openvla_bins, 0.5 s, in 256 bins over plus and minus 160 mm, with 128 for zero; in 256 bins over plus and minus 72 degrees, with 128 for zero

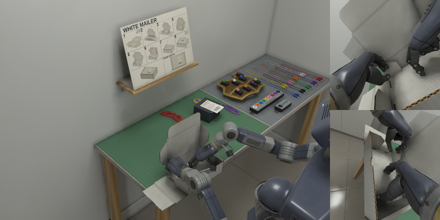R 177 280 1629, -2 81 58, -99 7 -13, 77, tips 15 -2 124, 24 91 126, 6 91 125, -10 41 65, -21 39 58. L 43 273 1574, -27 43 86, 47 84 -27, 13, tips 15 -32 124, 24 -62 126, 6 -59 125, -10 -40 66, -21 -39 59. Base. Camera 1952, 1 -81 -58

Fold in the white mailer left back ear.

128 126 127 128 128 128 201 128 128 128 128 128 128 128 128 128 128 128 128 128 128 128 134 118 95 112 138 126 38 128 128 128 128 128 128 129 128 128 128 128 128 128 128 128 128 128 128
